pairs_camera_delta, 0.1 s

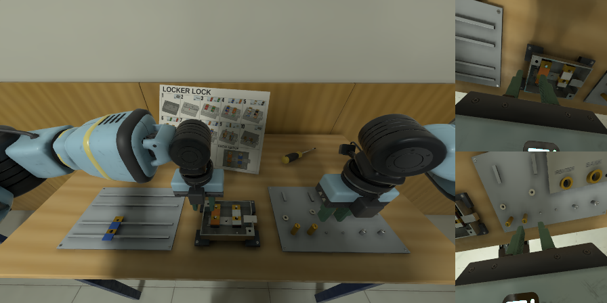R 242 149 354, 0 77 64, 100 0 1, 29. L -65 146 411, 0 77 64, 100 1 -1, 34. Base. Head 0 40. Camera 445, 0 -77 -64

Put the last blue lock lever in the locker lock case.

R: position x=+0 y=+0 z=+0 | L: position x=-45 y=+3 z=-3 rotation rx=+0.0 ry=-0.7 rz=+0.1 | base forward=+0 left=+0 turn_left=+0.0
